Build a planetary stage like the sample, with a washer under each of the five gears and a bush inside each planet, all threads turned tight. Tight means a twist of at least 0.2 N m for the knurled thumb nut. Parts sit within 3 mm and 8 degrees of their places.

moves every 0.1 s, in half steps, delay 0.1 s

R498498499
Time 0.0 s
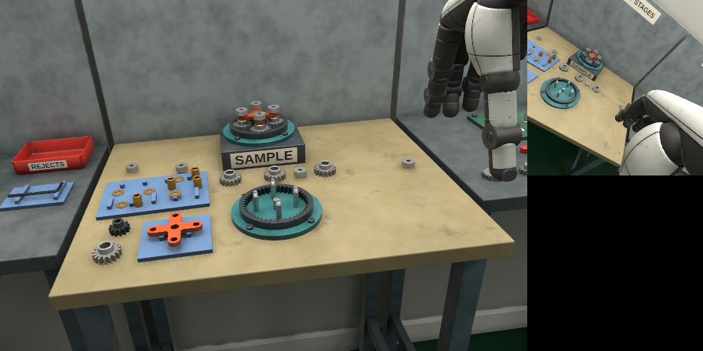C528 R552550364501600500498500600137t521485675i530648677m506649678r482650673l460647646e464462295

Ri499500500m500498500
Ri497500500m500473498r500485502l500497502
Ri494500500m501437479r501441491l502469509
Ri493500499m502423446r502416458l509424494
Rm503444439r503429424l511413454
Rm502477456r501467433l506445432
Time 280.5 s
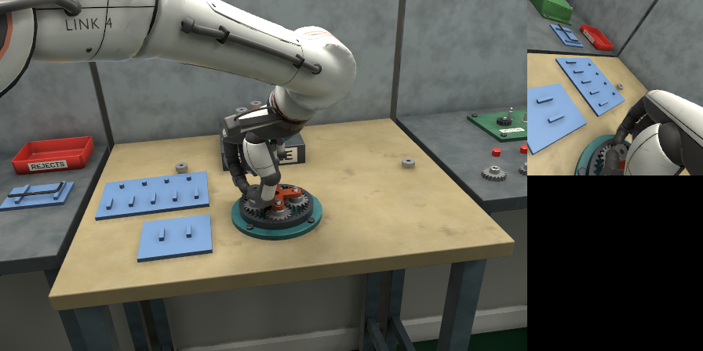C528 R489600418497600505447495584001t528550653i526581655m509564589r486560580l469559572e452507313

Rt498519491i504481490
hold
Ri503483492
Rt497509495i502491495m500500503r500499502l501499502
Rt495493502i499508501m500497506r500498505l501497507
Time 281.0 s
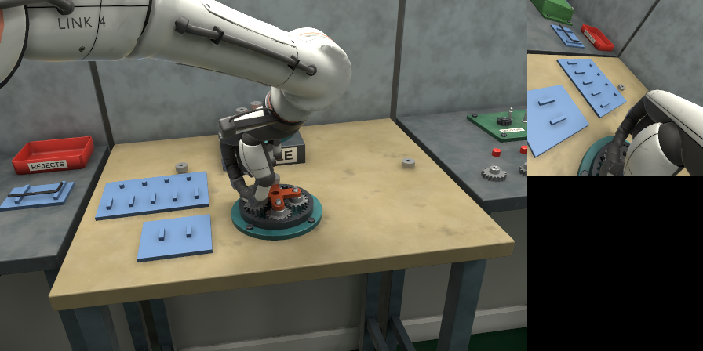C528 R488601418497600505447495584000t530558652i527574653m509564589r485561579l469560572e452507313

Rt494482502i497519503m500498513r501495510l501496509
Rt493480503i497520503m500501510r501497511l500498509
Rt493481503i497517503m500500503l500499506
Rt497492501i499504501m500500505r500501504
Rt499500500i500499500r499501502l501500502
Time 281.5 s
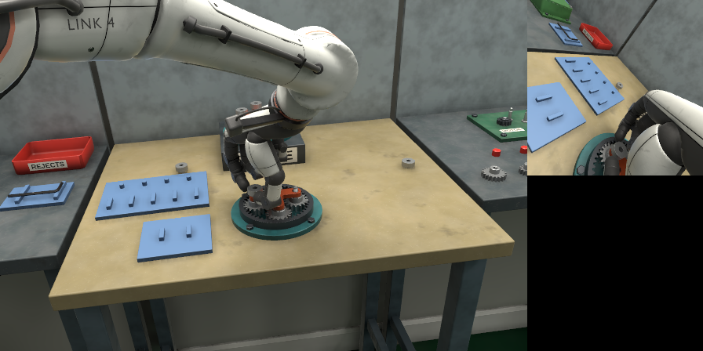C528 R490601419497600505447495585019t524539654i525595656m509563601r487557592l469556583e453507313

R499496498t501504500r499500501
R504496499500494500500t501504500i500498500
R509496502500488500500
R506498500500490500500
Ri500499500
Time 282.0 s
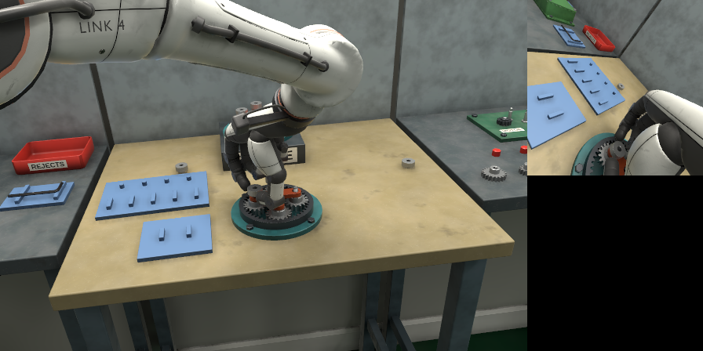C528 R491600419497600504442495581017t524540655i524594657m509562606r486557594l470556585e455509315

R499498498
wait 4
R498498499
hold
hold
hold
R500496500
R499494504502500501500
hold
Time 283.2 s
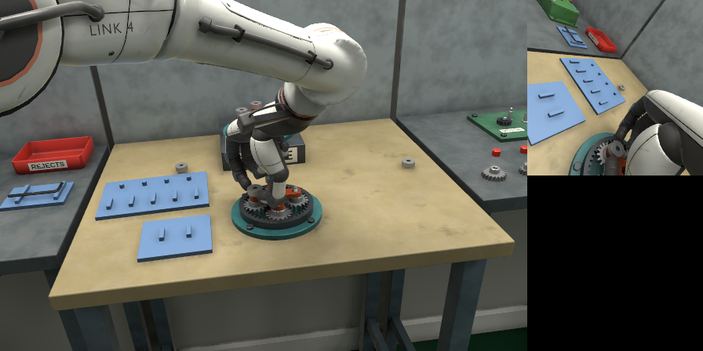C528 R491600420497600505441494581016t524540655i524593657m509562606r486557594l470556585e455509316

hold
R499498498
hold
Rt500502500i500497500
Rt500504500i500495500
Rt500504500i501495500
Rt500499500i501495500
Ri501495500
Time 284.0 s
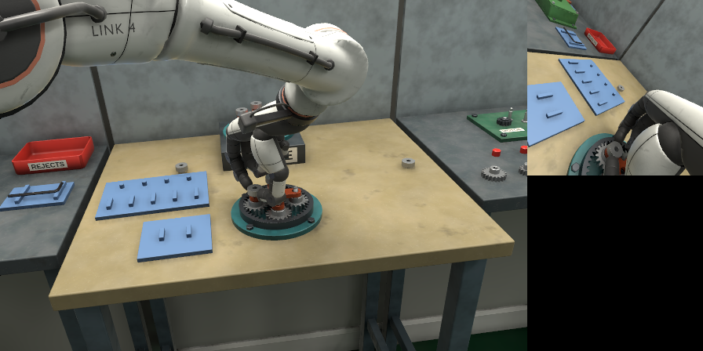C528 R491600420496600505442494581012t524542655i525589657m509562606r486557594l470556585e455509316

Ri500495500
Rt501509497i501492496m500500498r500500498l500500498
Rt502520492i503484490m500499495r500500496l501500496
R499498498500502500500t503527487i505477485r500500496
R499498498502510499500t503525489i505478487m500500495r500500496l501501496
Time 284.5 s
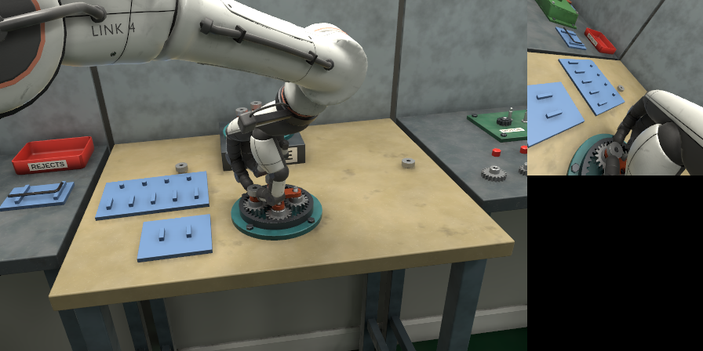C528 R491600420496600505442494581008t524544654i525584656m509561602r486557591l470556582e455509316

R499496498502518499500t503525489i505477487m500500495r500500496l501501496
R499496496499522498500r500501496
R499496496499524498500m500500496r500501496l500501497
R499496496500524500500m500500496r500501496l500501497
R498496499502522499500
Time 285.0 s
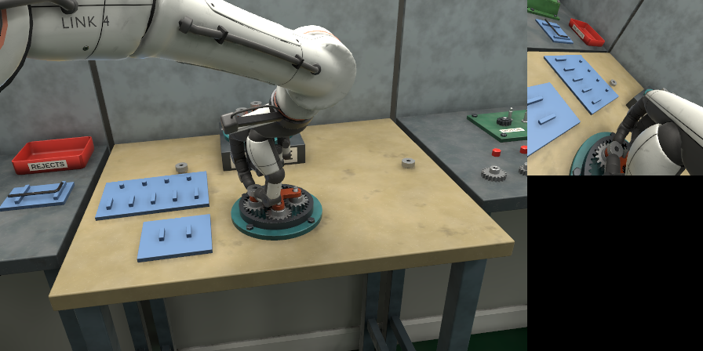C528 R491600420498600506457494590007t524545654i525584656m509561596r486557585l470557577e450506311

R498496499502522499500m500500496r500501496l500501497
R497496497500522500500
R497496497499522498500m500501497r499502498l500501498
R498496499501522498500
R498496499502522499500m500502498r499502499l500501499
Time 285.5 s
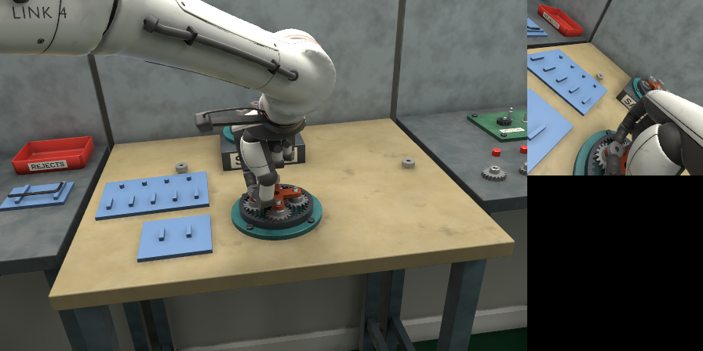C528 R491600420499600506475494597007t524545654i525584656m509562591r486559581l469559573e447503308

R498496499500522500500
R498496499499522498500
R498496499501522498500
R498496499502522499500
R498498499500522500500
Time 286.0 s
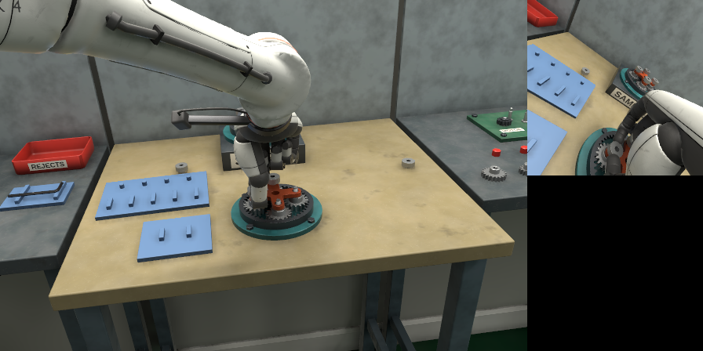C528 R491600420500600506496494600008t524545654i525584656m509564589r485560580l468560572e443501304

R498496499499522498500
R498496499499522498500
hold
R498496499499504498500
hold
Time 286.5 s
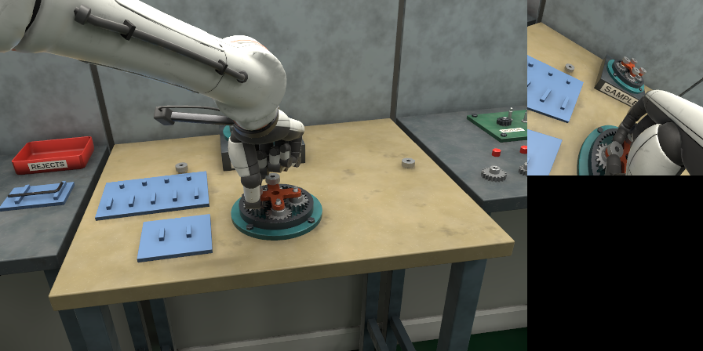C528 R491600419501600506514494599008t523545654i525584656m509564589r485560580l468560572e439500301

hold
Rt504519492i504482491
Rt501507498i501493498
Rt500499500i499500500
Rt500499500i499501500
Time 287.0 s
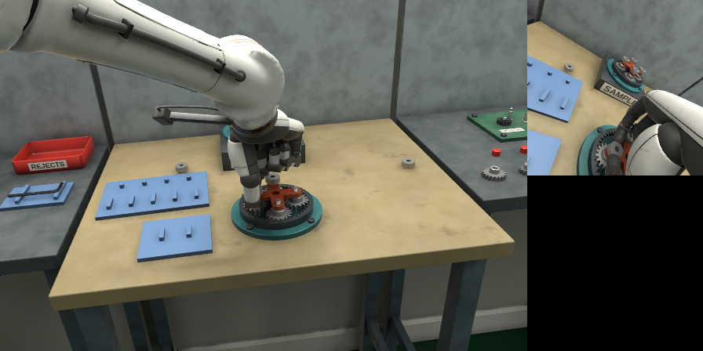C528 R492600419502600506514494599009t523545654i527585656m509564589r485560580l468560572e439500301

Rt500499499i500501499
Rt500498499i500502499
Rt500496500i499506499m500499503r500499502l500499502
Rt501496500i499507499m500499508r500498506l500500504
Rt501498500i499504500m500497510r500499505l501498505
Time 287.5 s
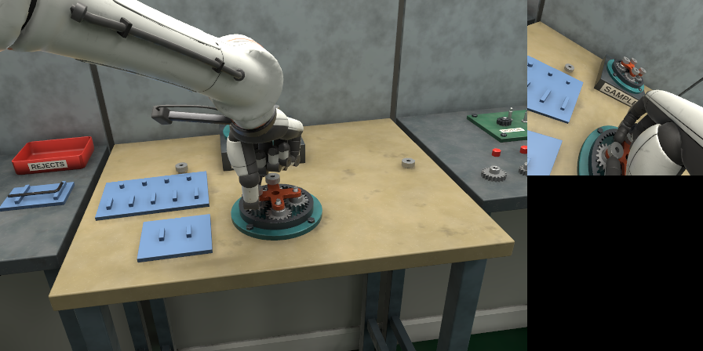C528 R491600419502600506514494599016t523540654i525590656m509563591r485559581l468559573e439500301

Rt501501500m499499510r500498509l502497508
R499498498500498500500m499500508
R499498498498486501500m500501506r500499507l500500504
R499496498496472501500r500500503l500500503
R502496499496466501500m500500502r500500502
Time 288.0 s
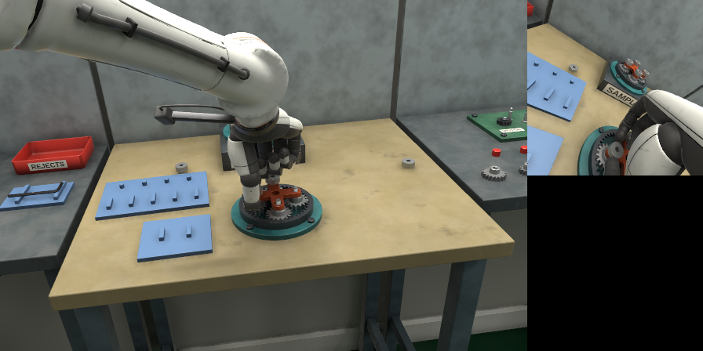C528 R491599419501600505504495600016t524540654i524593656m509562605r486557593l469557583e441501303

R499496498498468501500r500500501
R485496498498480501500l501499501
R471498493
R476498480
R491498469
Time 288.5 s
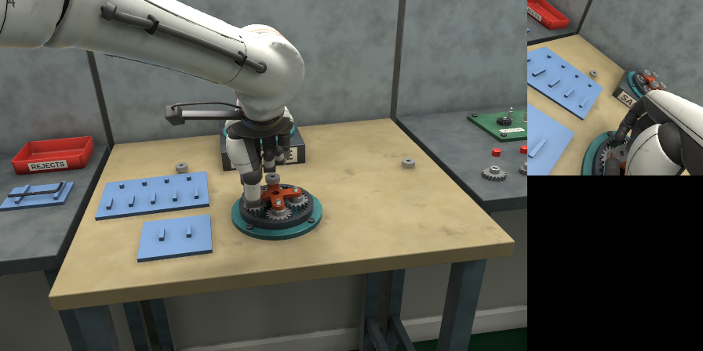C528 R487599417501600503488497599016t524540654i524593656m509561605r486557594l470555585e441501303

R514498484
R531500506
R542500509
R545498504i499500501
R524500520i500497500
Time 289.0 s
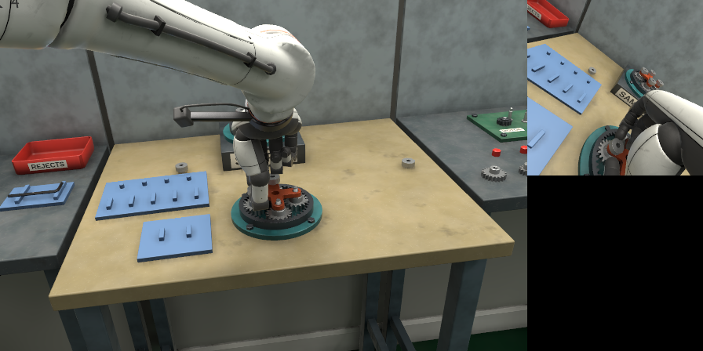C528 R493599417500600503488497599017t524540654i524595657m509561605r486557594l470555585e444502305

R502498539
R483498528
R471498502
R458498499t502503500
R455500502t504504500
